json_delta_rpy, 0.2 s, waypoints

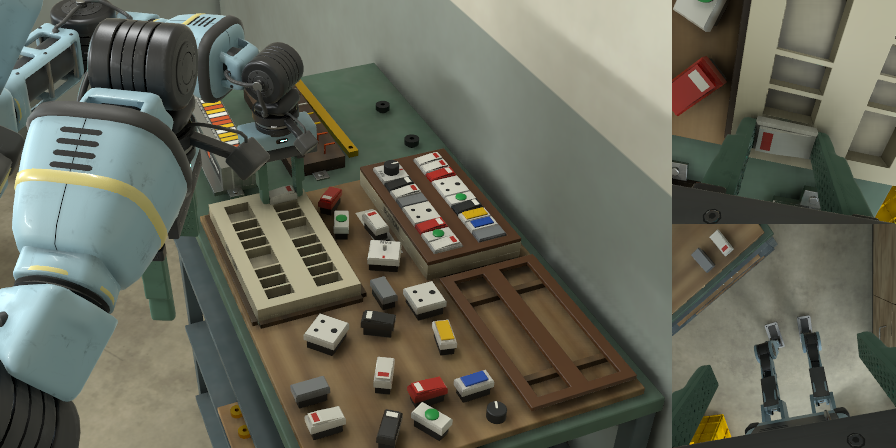R 425 -64 359, 0 1 -100, 0 -100 -1, 110. L 448 486 53, 1 0 -100, -91 -41 -1, 44. Base. Camera 628 -751 934, -6 79 -60, 100 6 -2

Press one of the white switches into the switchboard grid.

{"right": {"position": {"x": 2.6, "y": 2.0, "z": -0.1}, "rotation": {"roll": -0.1, "pitch": 0.1, "yaw": 0.0}}, "left": {"position": {"x": 0.1, "y": 0.0, "z": -5.0}, "rotation": {"roll": -0.1, "pitch": 0.3, "yaw": 0.0}, "grip": 0.31}}
